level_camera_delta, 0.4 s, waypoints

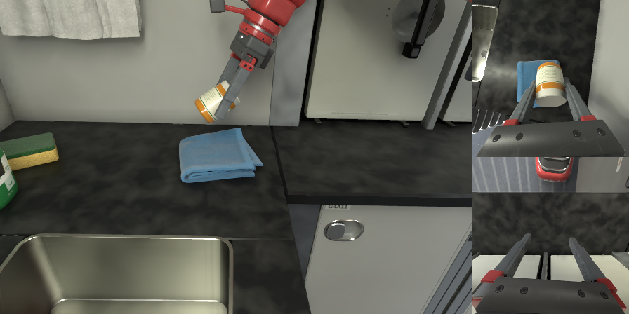R 452 147 521, 0 100 0, -100 0 9, 80. L -28 226 550, -45 88 -13, -24 2 97, 51. Camera 324, 1 53 85, 100 -3 0

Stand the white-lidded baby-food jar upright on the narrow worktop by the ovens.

R500500500 L580494517506511469490
